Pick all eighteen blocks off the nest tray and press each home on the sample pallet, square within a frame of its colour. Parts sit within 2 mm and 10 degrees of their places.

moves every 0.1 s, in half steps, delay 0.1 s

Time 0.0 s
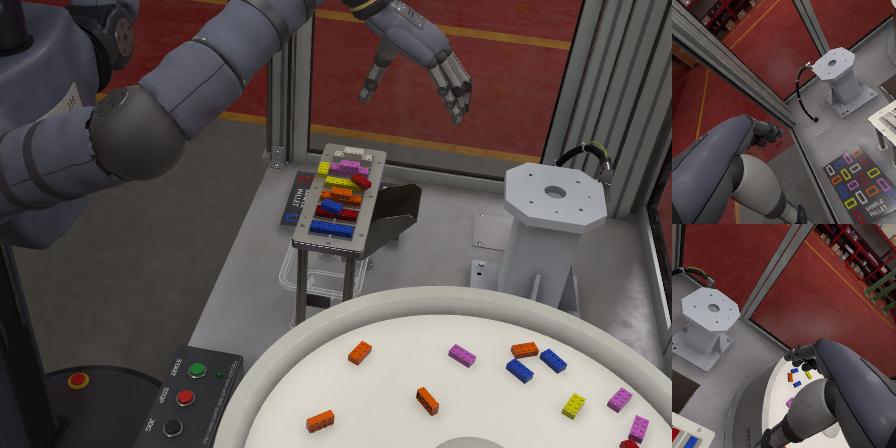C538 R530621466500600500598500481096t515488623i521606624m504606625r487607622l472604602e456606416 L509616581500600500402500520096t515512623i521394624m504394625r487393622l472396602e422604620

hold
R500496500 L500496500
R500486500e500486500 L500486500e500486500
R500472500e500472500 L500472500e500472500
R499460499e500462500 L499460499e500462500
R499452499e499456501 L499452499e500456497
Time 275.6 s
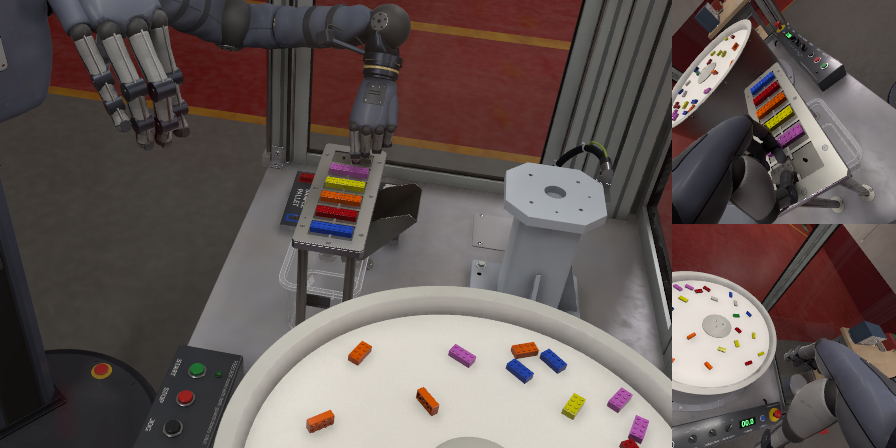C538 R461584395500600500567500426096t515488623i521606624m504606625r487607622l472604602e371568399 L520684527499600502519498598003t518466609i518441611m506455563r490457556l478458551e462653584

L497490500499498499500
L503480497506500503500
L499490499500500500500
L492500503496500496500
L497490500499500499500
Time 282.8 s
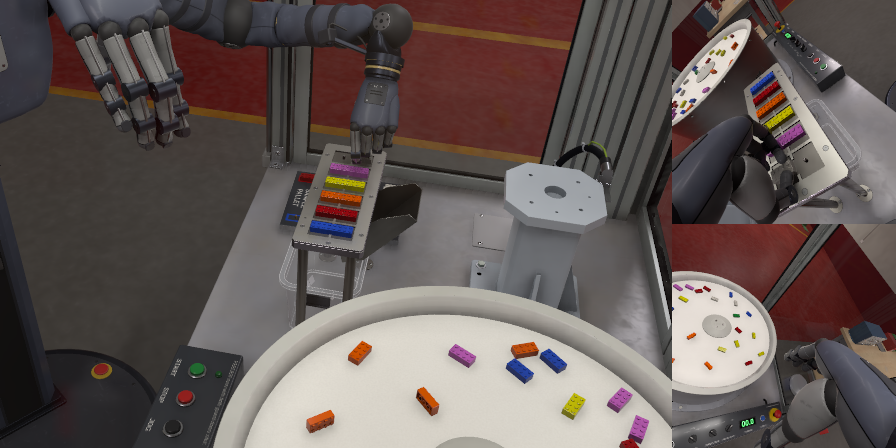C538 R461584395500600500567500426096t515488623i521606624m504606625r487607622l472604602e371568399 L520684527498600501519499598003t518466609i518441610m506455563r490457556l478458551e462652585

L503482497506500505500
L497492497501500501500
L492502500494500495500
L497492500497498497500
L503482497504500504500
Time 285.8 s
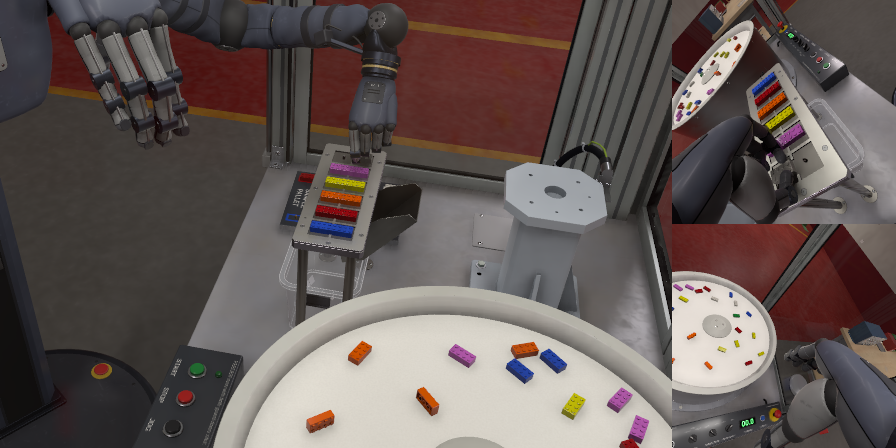C538 R461583395500600500567500426096t515488623i521606624m504606625r487607622l472604602e371568399 L520684527500600500518500598003t518466609i518441610m506455563r490457556l478458551e461653585

L492502500495500493500
L496494499500500497500
L503484497506500505500
L497492497501500501500
L492502500494500495500
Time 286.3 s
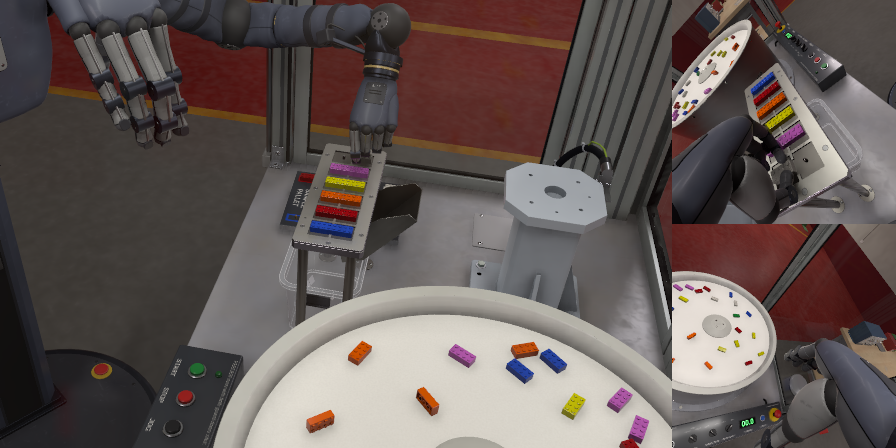C538 R461583395500600500567500426096t515488623i521606624m504606625r487607622l472604602e371568399 L520684527498600502519499598003t518466609i518441610m506455563r490457556l478458551e462652584

L496494499499500499500
L503484497504500504500
L497492497501500501500
L492502500495498493500
L496494499499498499500
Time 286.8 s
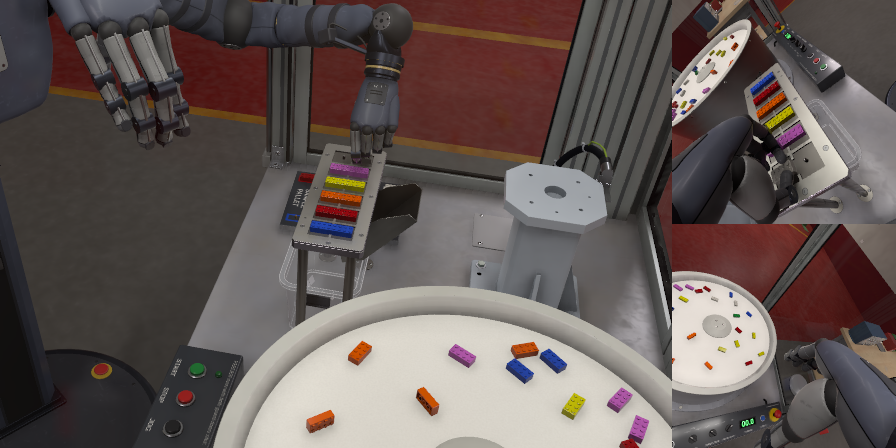C538 R461584395500600500567500426096t515488623i521606624m504606625r487607622l472604602e371568399 L520684527498600501519499598003t518467609i518442610m506455563r490457556l478458551e462652585

L504482496505500507500
L503486497502502504500
L499490499498500496500
hold
L499492499
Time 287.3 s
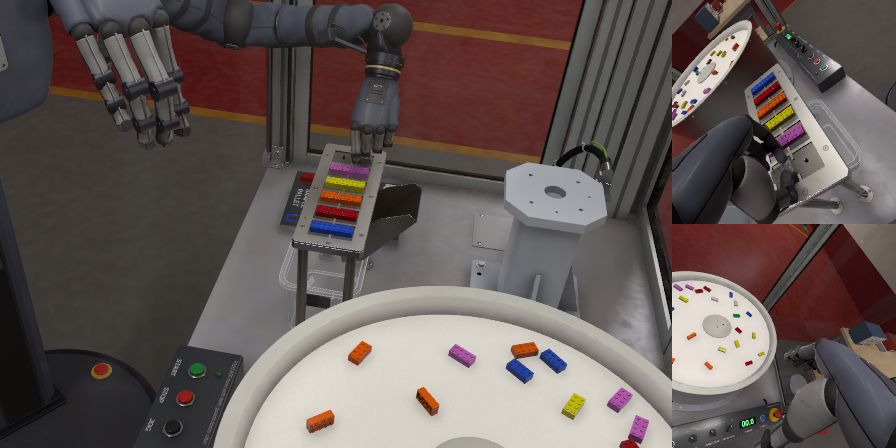C538 R461584395500600500567500426096t515488623i521606624m504606625r487607622l472604602e371568399 L521684527498600501519499598003t518466609i518441610m506455563r490457556l478458551e462652585

L499492499499500499500
hold
hold
L493498499498500496500
L490500499497500495500
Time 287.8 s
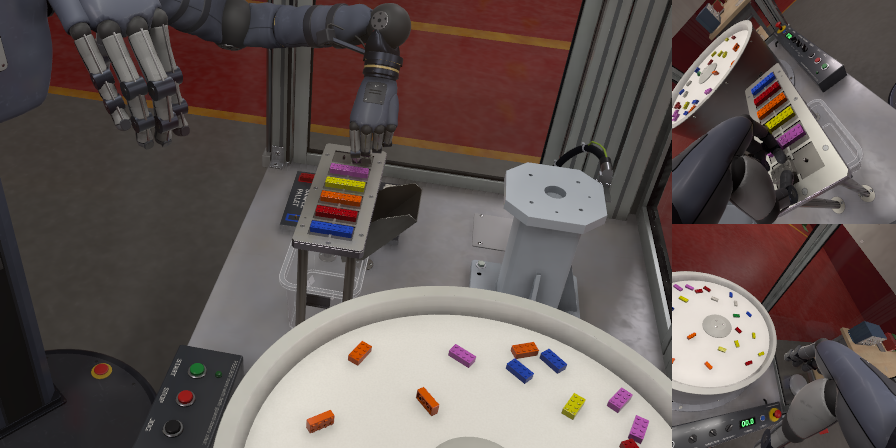C538 R461583395500600500567500426096t515488623i521606624m504606625r487607622l472604602e371568399 L520684527499600501519499598003t518466609i518441610m506455563r490457556l478458551e462653585

L496492496500500503500e504490504
L501484493505500510500
L496490496501500501500
L490498499495500493500
L494492497499500499500
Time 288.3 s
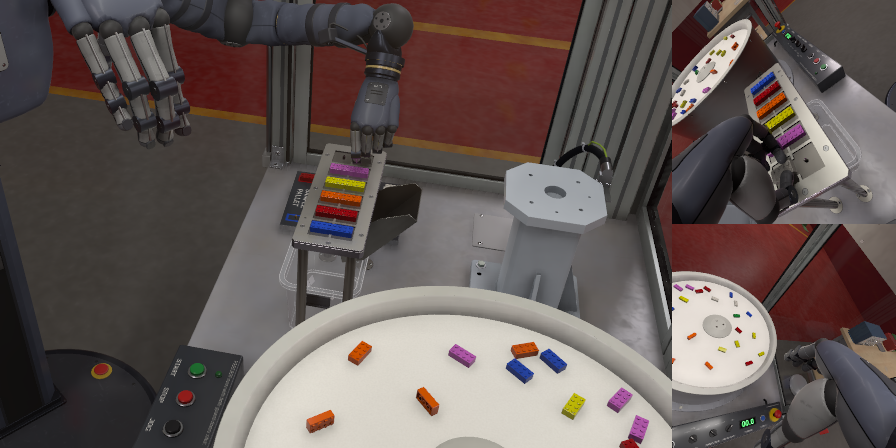C538 R461584395500600500567500426096t515488623i521606624m504606625r487607622l472604602e371568399 L520684527498600501519499598003t518467609i518442610m506455563r490457556l478458551e462652585

L500484494505500507500
L496490496501500501500
L489498498495500493500
L493490496497500497500
L500484494505500507500
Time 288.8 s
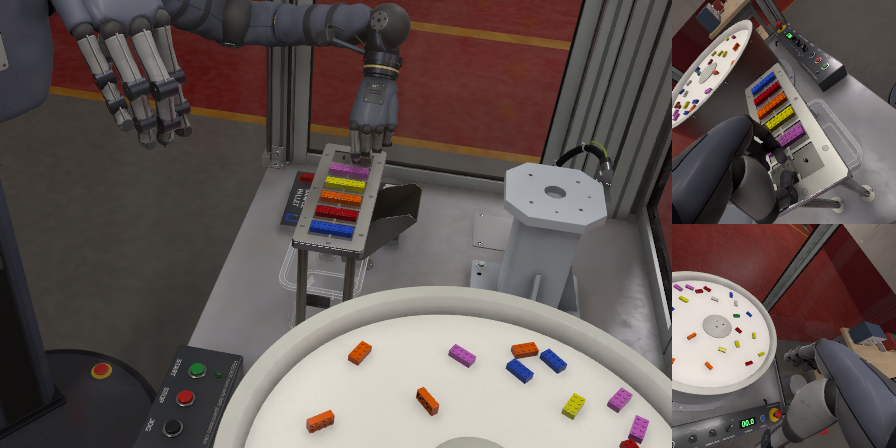C538 R461584395500600500567500426096t515488623i521606624m504606625r487607622l472604602e371568399 L520684527500600500519500598003t518467609i518442610m506455563r490457556l478458551e461652585

L494490495501500501500
L489496498495500493500
L493490496497500497500
L500484494505500507500
L494490495501500501500
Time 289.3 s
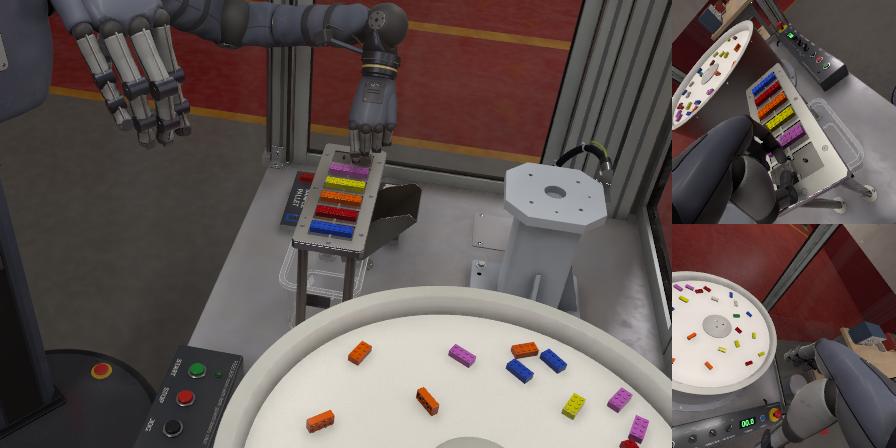C538 R461583395500600500567500426096t515488623i521606624m504606625r487607622l472604602e371568399 L520684527500600500519500598003t518467609i518442610m506455563r490457556l478458551e461652585

L489496498495500493500
L493490496499500499500
L500484494505500507500
L494490495501502501500
L489494498497500492500
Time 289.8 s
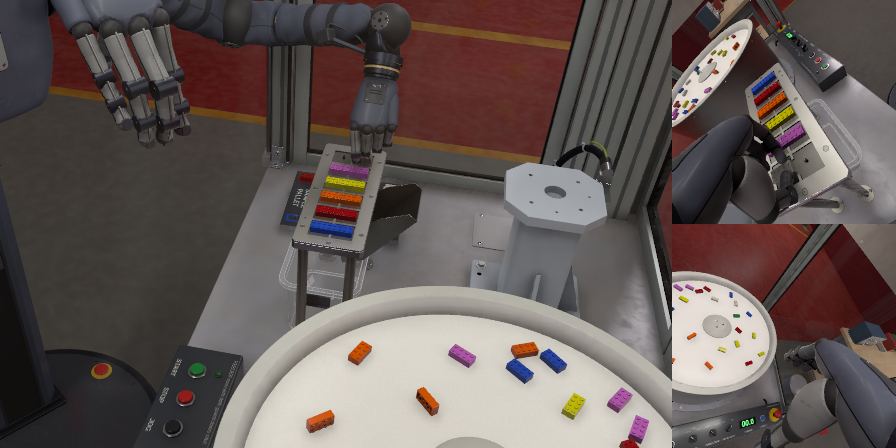C538 R461583395500600500567500426096t515488623i521606624m504606625r487607622l472604602e371568399 L520684527497600502519498598003t518467609i518442610m506455563r490457556l478458551e462651585

L493490496497500497500
L500484494502500507500
L494490495500500503500
L489494498497500492500
L492494500500500497500t502483489i503516490
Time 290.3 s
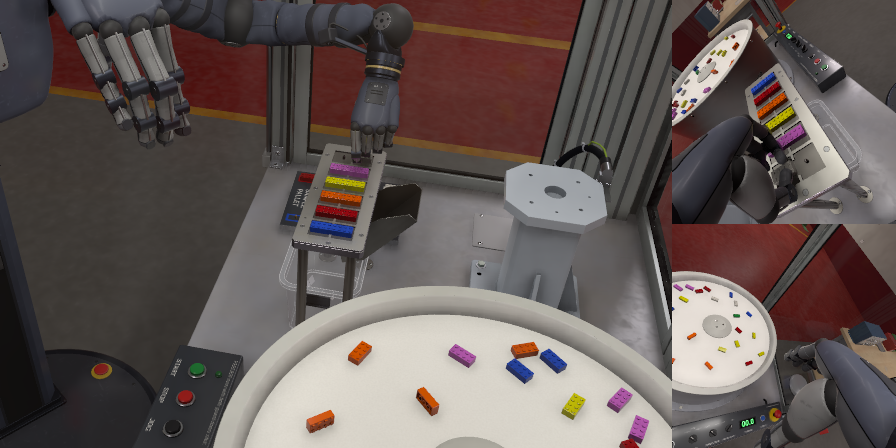C538 R461584395500600500567500426096t515488623i521606624m504606625r487607622l472604602e371568399 L521683526498600501519500598000t519458604i520449605m506455563r490457556l478458551e462651585

L503494500505500507500t502483489
L507498501503500505500t499502502i500500503m500501512r500503510l501503509
Lt499501500i499500501
Lt500492495i501508496m500500507r500501506l500501505
Lt502483489i503516489m500500498r500499498l500499498
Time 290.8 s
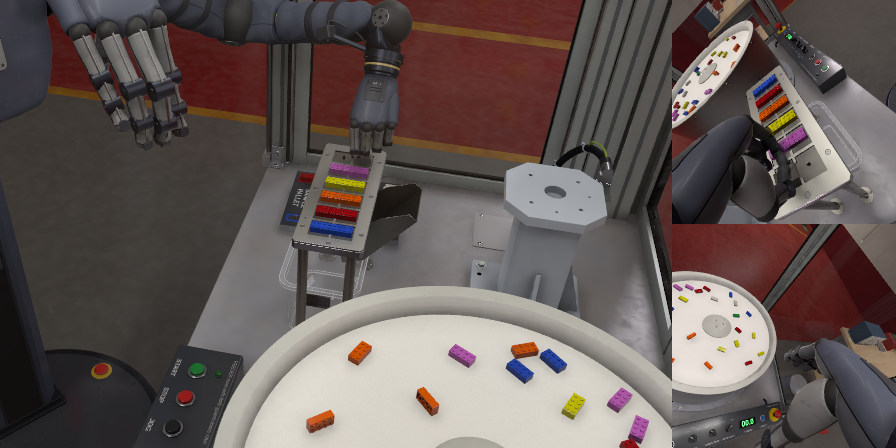C538 R461584395500600500567500426096t515488623i521606624m504606625r487607622l472604602e371568399 L520682526498600502519499598000t518460606i519449608m507457572r490460564l479461558e463651585

Lt503482488i504516488m500500498r500500498l501500498
L499484504493500499500t502487491i502511491m500501499
L500466508483500498500t501498497i500498497m500500501r500500502l501500501
L500468508484500499500t500510501i498487501m500500502r500500502l500500502
L499484504492500500500t500514501i498484502r500500502
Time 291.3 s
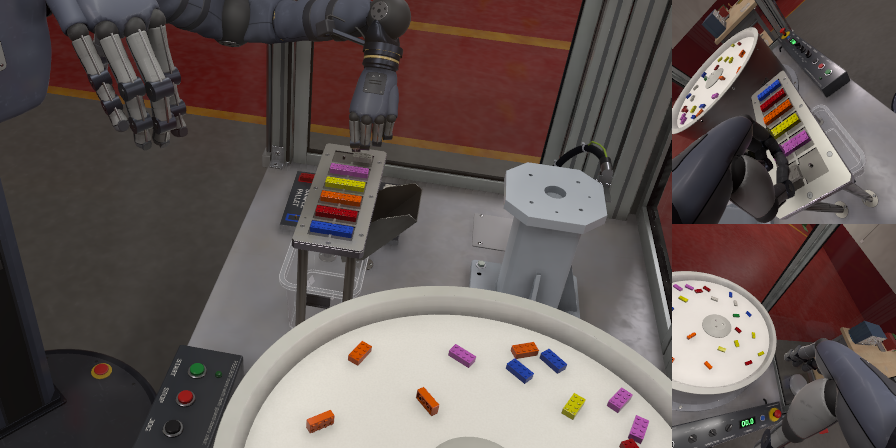C538 R461583395500600500567500426096t515488623i521606624m504606625r487607622l472604602e371568399 L520679527499600496519504598000t517459605i520449606m507457571r490460563l479461557e461652585

Lt500512502m500500502r500500502l500500502
Ll500500501
Lt500501500i500499500
hold
L500506500503500500500
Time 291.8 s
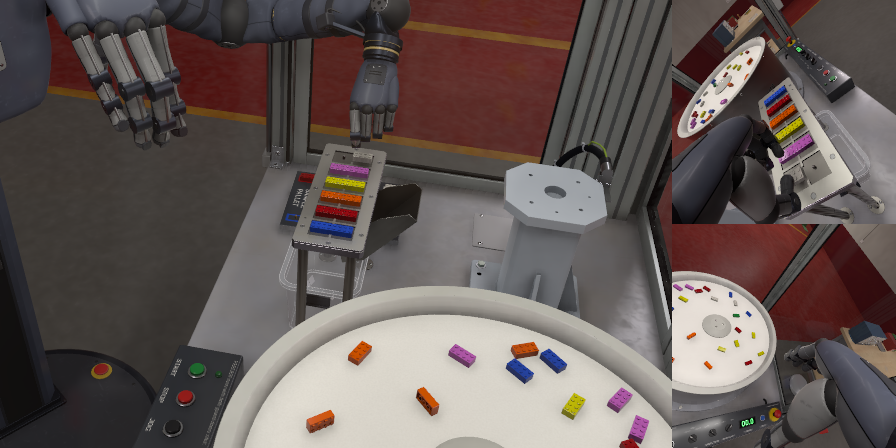C538 R461583395500600500567500426096t515488623i521606624m504606625r487607622l472604602e371568399 L520677527499600492519508598012t518472606i518433608m507457574r490460566l479461560e461652585

L503524497513500498500t500499500i500501500
L505538494518500498500
L504536496513500498500
L501528499501500499500i500501500
L501522501490500502500
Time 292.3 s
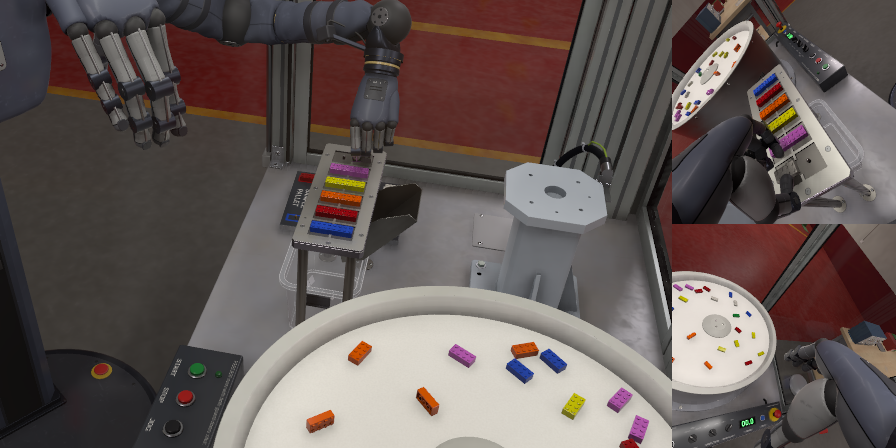C538 R461583395500600500567500426096t515488623i521606624m504606625r487607622l472604602e371568399 L521683527500600501519499598011t517471606i518434608m507457574r490460566l479461560e462651585

L500516503486500504500
L500510503490500502500
L500510503
hold
hold
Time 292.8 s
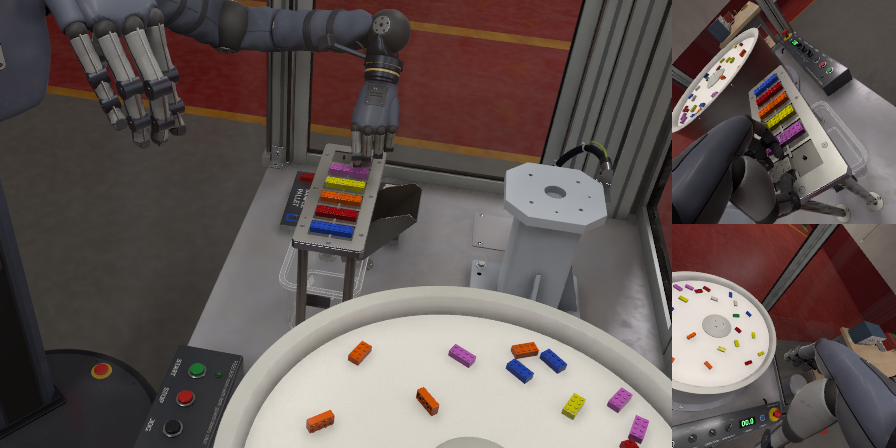C538 R460583395500600500567500426096t515488623i521606624m504606625r487607622l472604602e371568399 L521686526499600493519507598010t517471606i518434608m507457574r490460566l479461560e460654584

Li500501500
hold
Lt500496500i500505500
Lt500495500
Li501505500
Lt500502500i501505500
Li501505500
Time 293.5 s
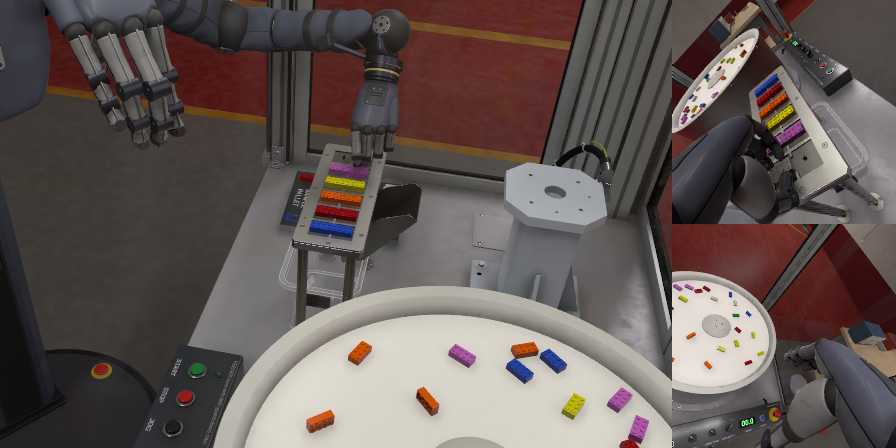C538 R460583395500600500567500426096t515488623i521606624m504606625r487607622l472604602e371568399 L521686526499600493519507598006t517468607i518437608m507457574r490460566l479461560e460654584

Lt500501499i500501499
Lt501491496i501508495m500500498r500500498l500500498
Lt502483491i503515490m500500497r500500497l500500497
Lt502480490i504518488m500500497l501500497
Lm500500497r500500497l501499497
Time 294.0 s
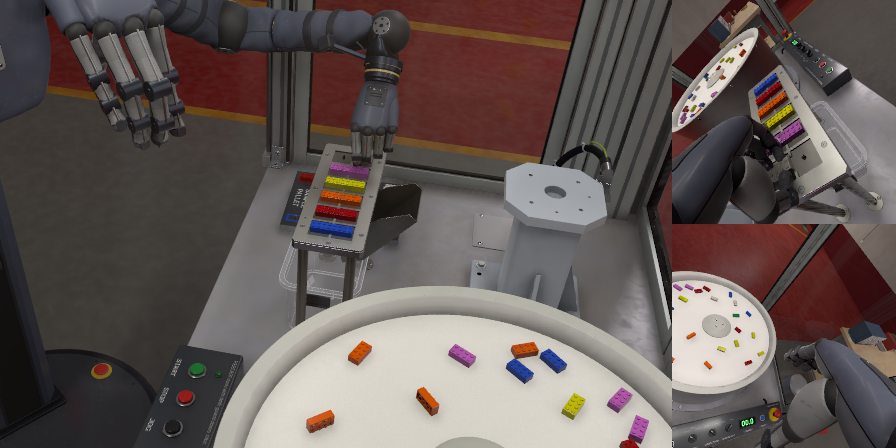C538 R460583395500600500567500426096t515488623i521606624m504606625r487607622l472604602e371568399 L521686526499600493519507598004t518467605i518440607m507457572r490460564l479461558e460655584

Lt502480489i504520488m500500497r500500497
Li504520487m500500497l500500498
Lm500500497r500500497l500500498
hold
Lm500500497r500499497l500499498
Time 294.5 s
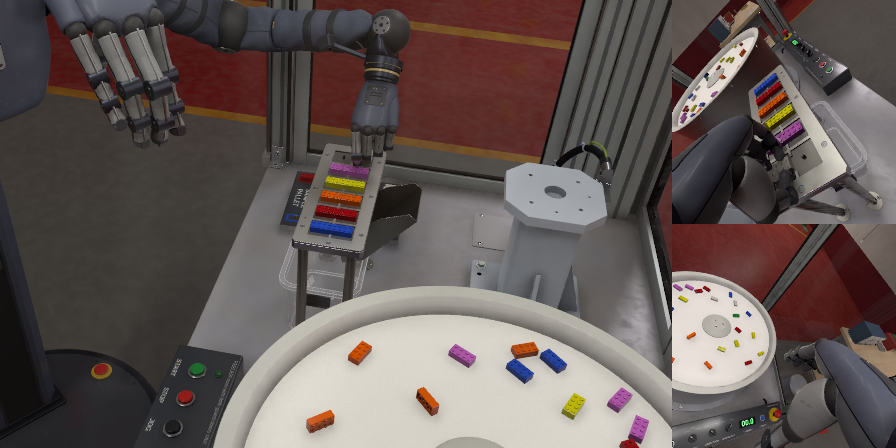C538 R460583395500600500567500426096t515488623i521606624m504606625r487607622l472604602e371568399 L521686527499600493519507598003t518466606i518440608m507457567r491460560l479460554e460654584

hold
L500506500503500500500
L500506500504500498500m500499498r499499499l500499499
L501504499506500500500
L504502498507500504500
L504500498509500505500i504520486m500499499r500499499
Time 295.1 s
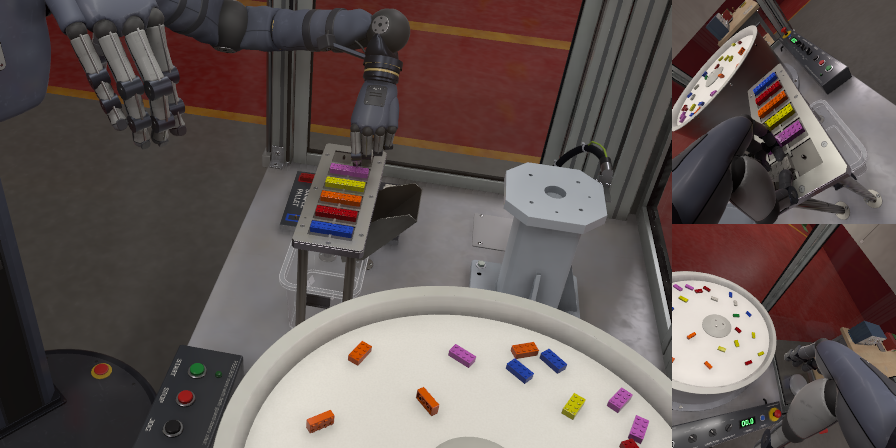C538 R460583395500600500567500426096t515488623i521606624m504606625r487607622l472604602e371568399 L521686527499600495519505598003t518466606i518440608m507456563r490458557l478459552e460654584

L497504500507500495500
L493504499505500488500
L500502500506500500500
L504500498506500508500
L499502499504500498500
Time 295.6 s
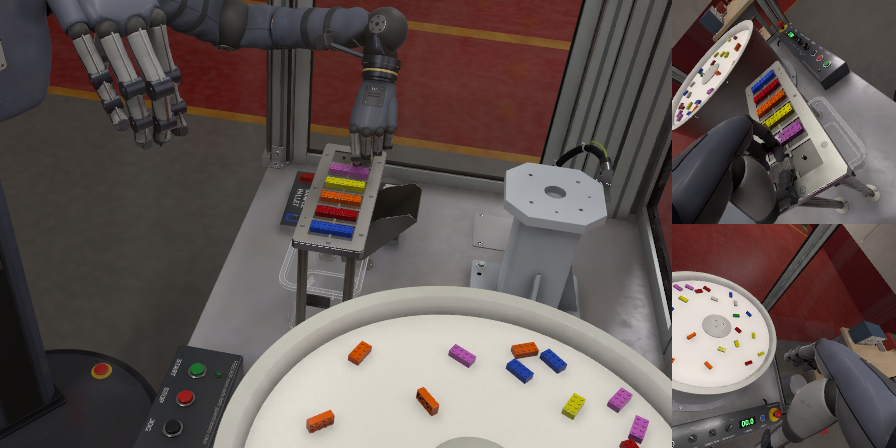C538 R461583395500600500567500426096t515488623i521606624m504606625r487607622l472604602e371568399 L521686527500600499519501598004t518467607i518441608m507455562r490458556l478458551e461653585

L494504500504500490500
L500500500504500501500t502480486r500499499
L504498498505500510500
L499502499503500500500
L493502499501500490500
